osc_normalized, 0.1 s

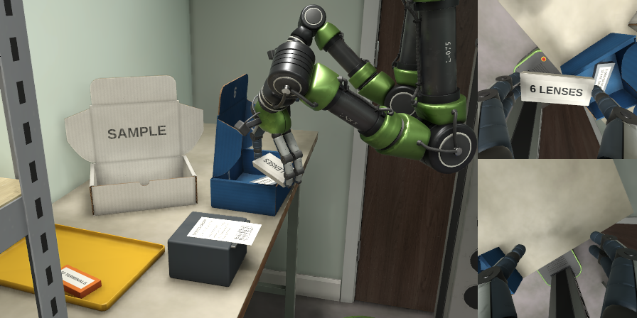R 421 -214 965, 17 -12 -98, -41 -91 4, 100, tips 0 -59 145, 12 58 147, -12 57 147. L 324 251 930, -3 -19 -98, 77 -63 10, 105, tips 0 61 146, 12 -61 147, -12 -62 147. Base. Camera 94 1165 1279, 30 -89 -33, -95 -32 0

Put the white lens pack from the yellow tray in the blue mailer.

[0.000, 0.000, 0.000, 0.000, 0.000, 0.000, -0.58, 0.000, 0.000, 0.000, 0.000, 0.000, 0.000, 0.000, 0.000, 0.000, -0.002, -0.145, -0.003, 0.016, 0.059, -0.067, -0.43, 0.000, 0.000, 0.000, 0.000, 0.000, 0.000, 0.000, 0.000, 0.000, 0.000, 0.000, 0.000]
